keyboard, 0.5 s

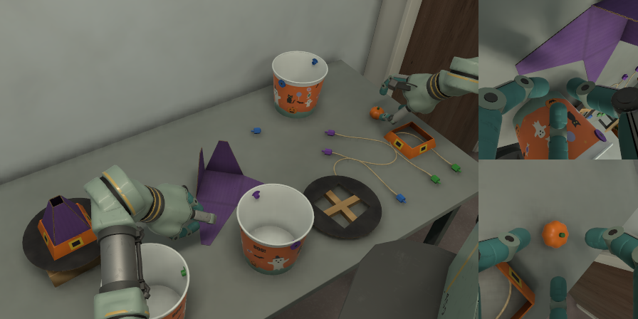R 393 729 907, -35 77 54, 52 -31 79, 59, tips 0 -38 146, 32 18 146, -32 19 146. L -61 726 549, 48 77 42, -29 -32 90, 20, tips 0 18 147, 16 -9 147, -15 -9 146. Base. Camera 1594, 1 72 70, 100 -2 0

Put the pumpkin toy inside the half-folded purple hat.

R> f1
